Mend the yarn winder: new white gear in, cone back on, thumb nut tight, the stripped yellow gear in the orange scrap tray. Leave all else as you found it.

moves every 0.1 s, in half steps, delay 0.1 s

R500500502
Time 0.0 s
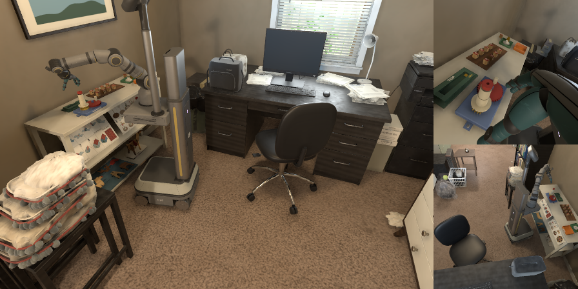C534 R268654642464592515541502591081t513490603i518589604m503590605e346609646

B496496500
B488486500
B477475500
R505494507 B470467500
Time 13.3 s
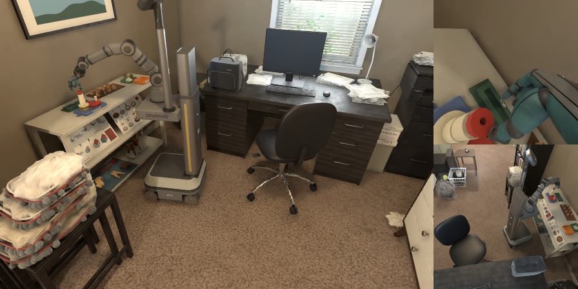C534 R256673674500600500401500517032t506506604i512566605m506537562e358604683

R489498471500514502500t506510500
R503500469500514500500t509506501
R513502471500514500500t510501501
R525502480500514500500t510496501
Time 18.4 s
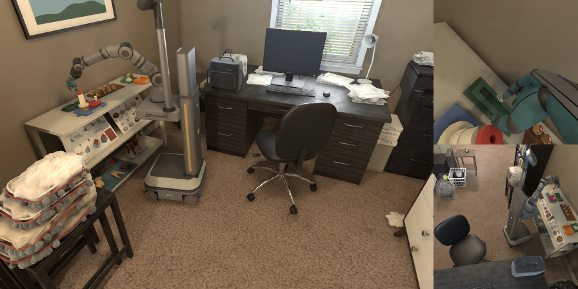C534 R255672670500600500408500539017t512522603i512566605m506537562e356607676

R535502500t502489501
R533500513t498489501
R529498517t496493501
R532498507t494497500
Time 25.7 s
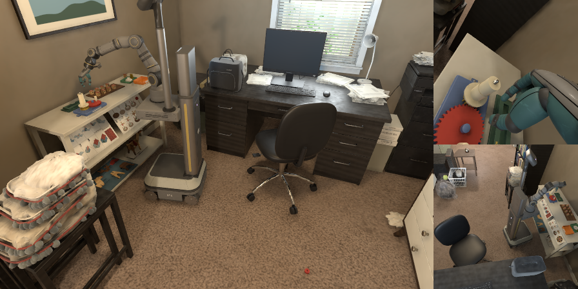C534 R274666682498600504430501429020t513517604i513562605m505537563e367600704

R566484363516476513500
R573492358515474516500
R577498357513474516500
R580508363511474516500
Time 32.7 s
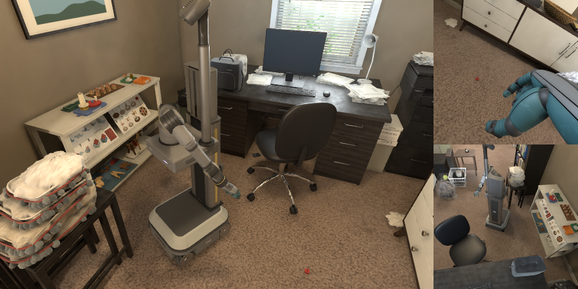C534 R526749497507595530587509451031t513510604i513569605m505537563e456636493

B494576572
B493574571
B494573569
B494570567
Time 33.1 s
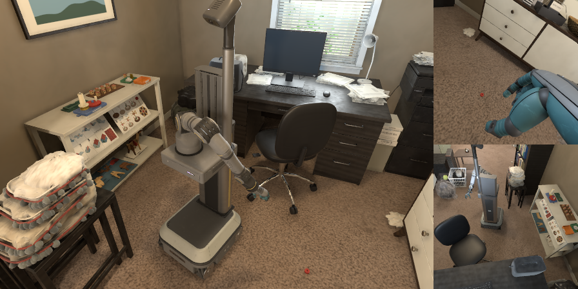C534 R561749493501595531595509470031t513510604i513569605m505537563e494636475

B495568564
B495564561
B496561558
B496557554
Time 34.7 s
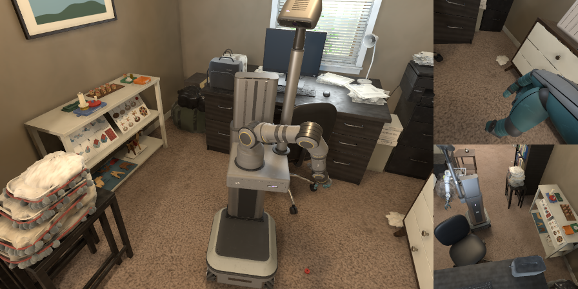C534 R642749513486595528598509517031t513510604i513569605m505537563e591636466

hold
hold
hold
hold
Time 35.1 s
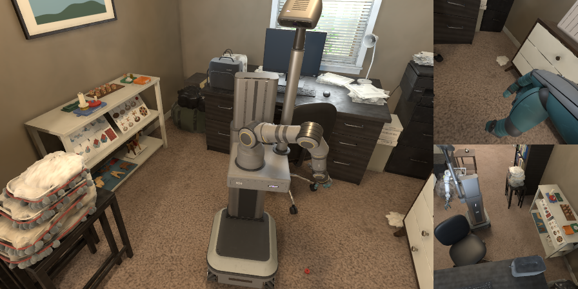C534 R642749513486595528598509517031t513510604i513569605m505537563e591636466

R498506498e500508500
R498516498e500516500
R498528498e500530500
R500536500e500538500
R500546500e502550500
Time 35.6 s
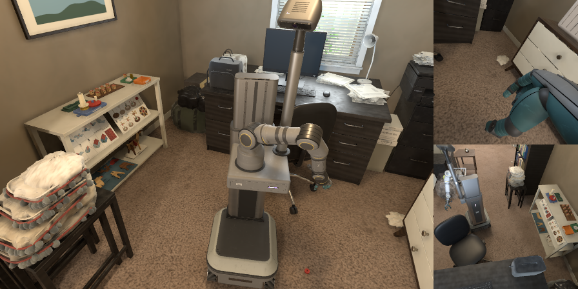C534 R642752513486595528598509517031t513510604i513569605m505537563e591639466

R500556500e504558499
R498558500e504558499
R498550498e502552500
R498544498e500546500
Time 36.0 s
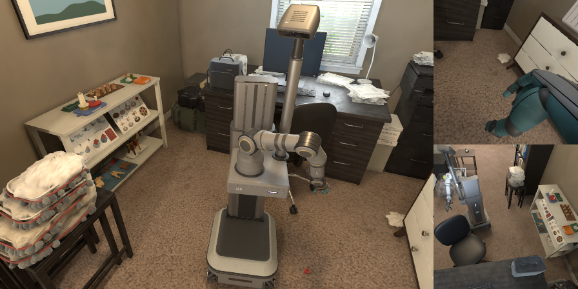C534 R642761513486595528598509517031t513510604i513569605m505537563e591648466

R498542498e498544500
R498548500e500550500
R500548498e500550500
R500546498e500548500
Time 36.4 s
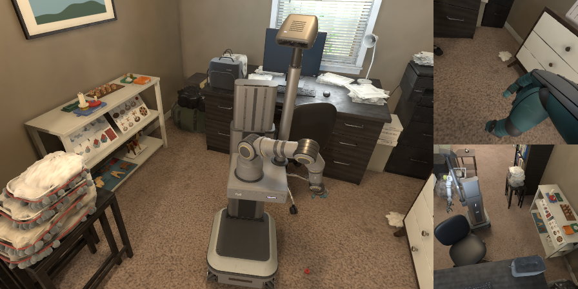C534 R642770513486595528598509517031t513510604i513569605m505537563e591657466

R500544498e500546500
R498544500e500546500
R498544500e500546500
R498544500e500546502
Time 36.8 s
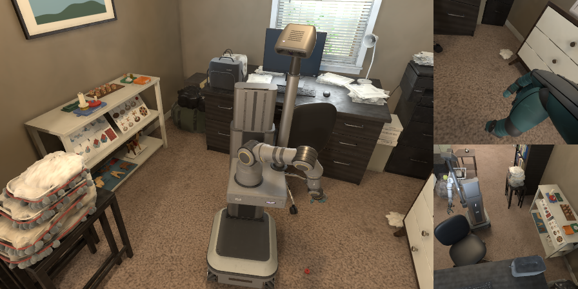C534 R642778513486595528598509517031t513510604i513569605m505537563e591665466

R500546498e500548502
R500550498e500552500
R500552498e500554500
R498550500e500554500
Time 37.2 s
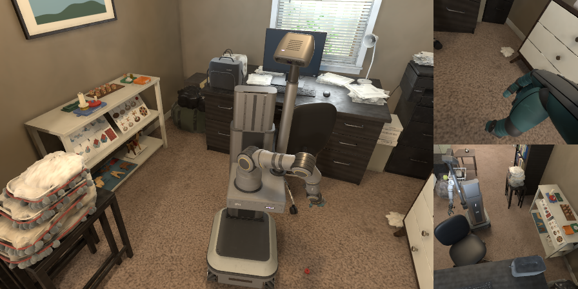C534 R642787513486595528598509517031t513510604i513569605m505537563e591674466

R498548500e500550500
R498546500e500548500
R500548500e500550500
R500550500e500552500
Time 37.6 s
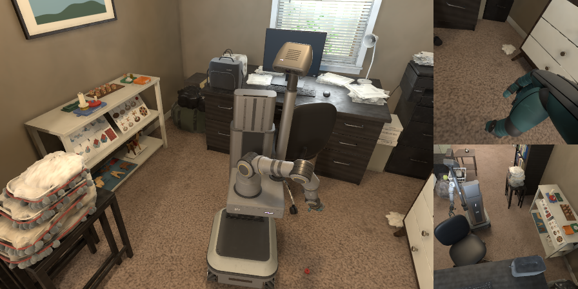C534 R642796513486595528598509517031t513510604i513569605m505537563e591683466

R500550500e500552500
R498548498e500550500
R498546498e500546500
R500540498e498540500
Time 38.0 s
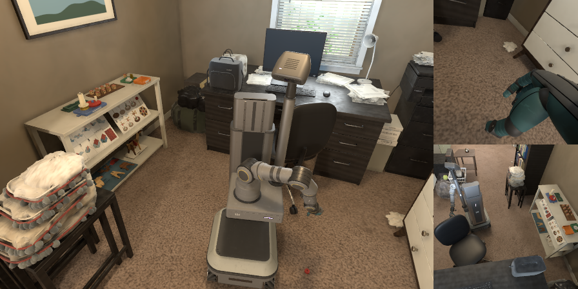C534 R642805513486595528598509517031t513510604i513569605m505537563e591692466

R500530500e496532503
R500518500
hold
hold
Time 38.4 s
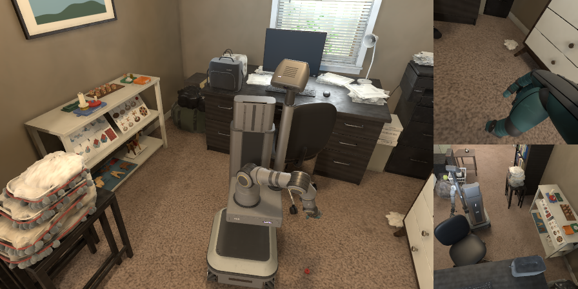C534 R642811513486595528598509517031t513510604i513569605m505537563e591698466

hold
R498504500
R498512500e500514500
R498522500e500524500
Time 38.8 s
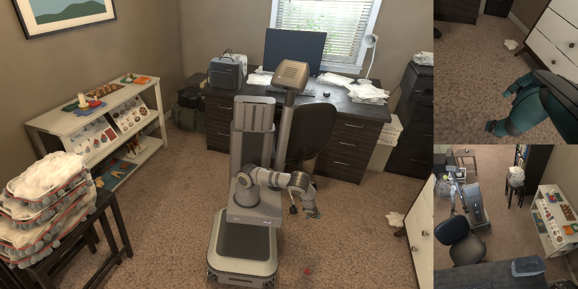C534 R642811513486595528598509517031t513510604i513569605m505537563e591699466

R500534498e498536500
R500544498e500546500
R500556498e502556500
R498560500e504562497
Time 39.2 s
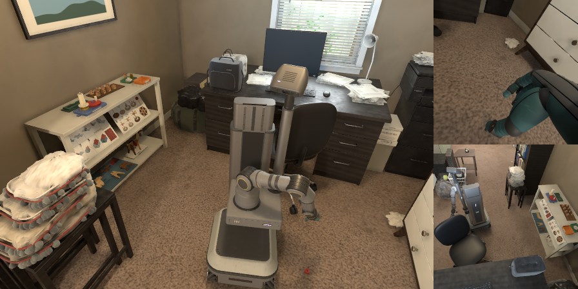C534 R642817513486595528598509517031t513510604i513569605m505537563e591704466

R498556500e504558499
R500548500e502550500
R500542500e500544500
R500542500e500544500
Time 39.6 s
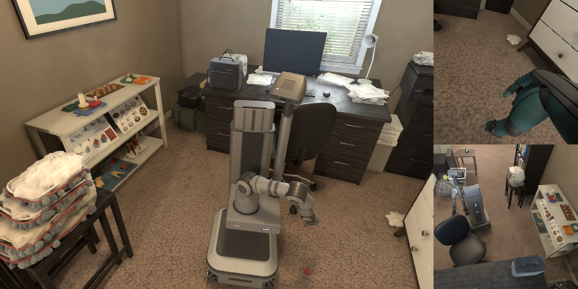C534 R642827513486595528598509517031t513510604i513569605m505537563e591715466

R498542500e500544500
R500542498e500544500
R500542498e500544500
R500544498e500546500
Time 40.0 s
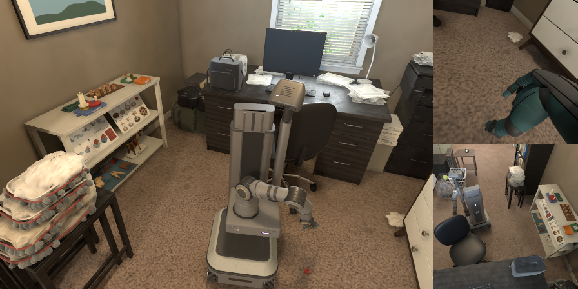C534 R642835513486595528598509517031t513510604i513569605m505537563e591722466

R500544500e500546500
R498544500e500546500
R498542500e500544500
R500542500e500544500
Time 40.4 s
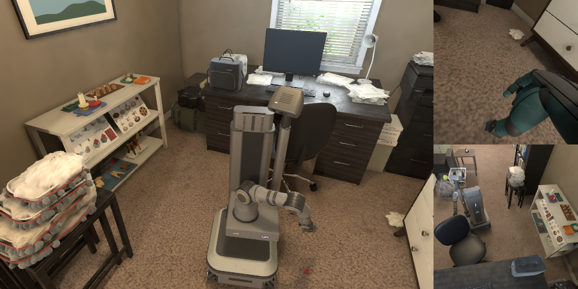C534 R642843513486595528598509517031t513510604i513569605m505537563e591730466

R500542500e500544500
R500542500e500544500
R500542500e500542500
R500542500e500544500
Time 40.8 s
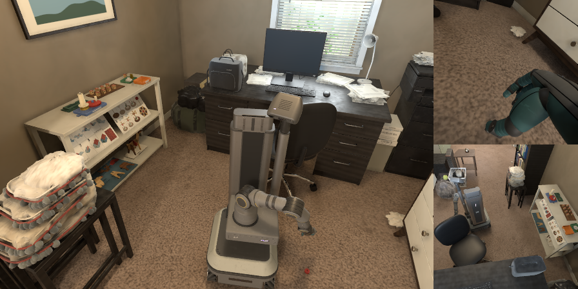C534 R642851513486595528598509517031t513510604i513569605m505537563e591738466

R500544500e500544500
R498542500e500544500
R498542498e500544500
R500542498e500542500
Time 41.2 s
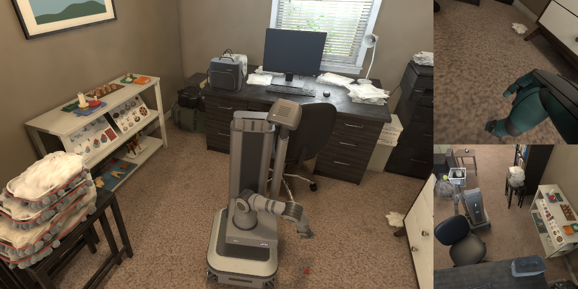C534 R642859513486595528598509517031t513510604i513569605m505537563e591746466

R500540498e500542500
R500540500e500542500
R500534500e498538500
R500526500e496530503
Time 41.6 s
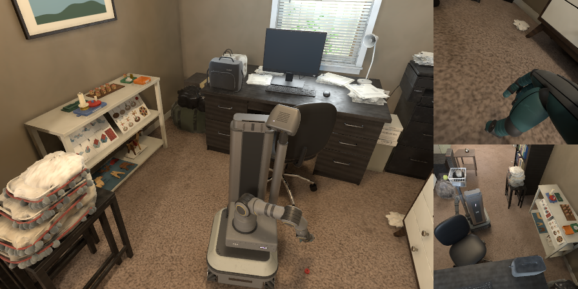C534 R642866513486595528598509517031t513510604i513569605m505537563e591754466

R500514500
hold
hold
R502512488493502497500
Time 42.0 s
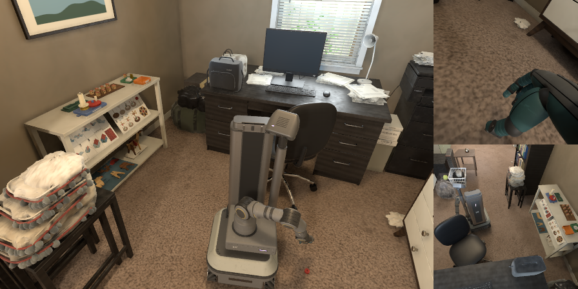C534 R642870513486595528598509517031t513510604i513569605m505537563e591757466

R504526473483502495500
R505544459468506491500
R508552450454510490500
R511558443439514488500
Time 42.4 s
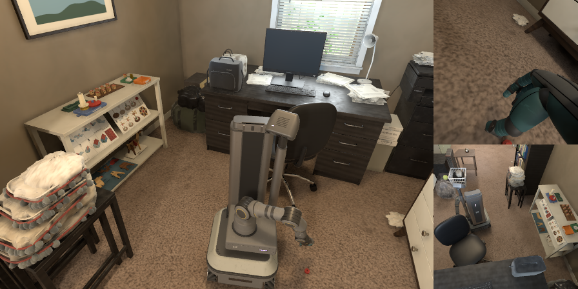C534 R643874509489597519599508515031t513510604i513569605m505537563e594757470

R512560441431514485500
R513560443429514486500
R512558449431514487500
R511558458440514492500e515586615
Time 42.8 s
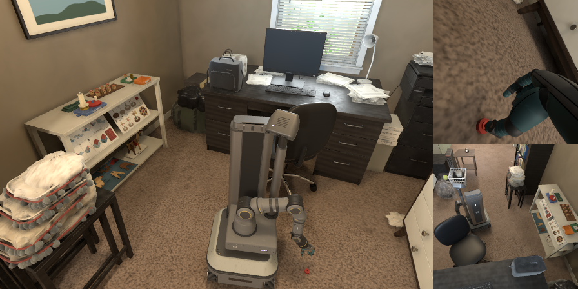C534 R645885498496598483600505504031t513510604i513569605m505537563e603761495

R507560468448514495500e507588568
R503558479463510496500e505584528
R498552490473508498500e500572512
R499532496
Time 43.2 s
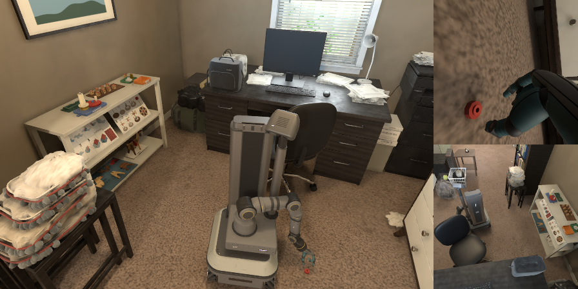C534 R647895490497588453600501496031t513510604i513569605m505537563e606776510

R500514498494502499500
hold
hold
hold
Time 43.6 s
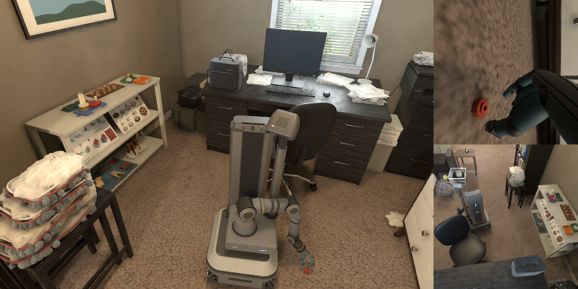C534 R646899490497585447600500494031t513510604i513569605m505537563e605781511

hold
R499520496
R501540494
R501550492
R501542492
